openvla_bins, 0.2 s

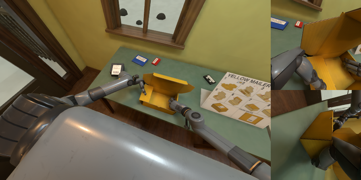R 308 107 717, 33 -17 93, -89 -40 24, 12, tips 17 33 123, 25 61 124, 6 62 124, -14 60 121. L 98 -5 727, 60 76 24, -43 56 -71, 94, tips 16 8 123, 28 -100 125, 6 -104 124, -18 -106 121. Base. Head 21 60. Camera 696, 0 -50 -87

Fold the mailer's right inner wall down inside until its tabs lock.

128 128 128 128 128 128 0 129 138 125 127 122 126 128 125 127 128 127 127 117 117 127 103 114 132 196 128 128 128 128 121 128 128 122 128 127 121 129 128 128 128 128 128
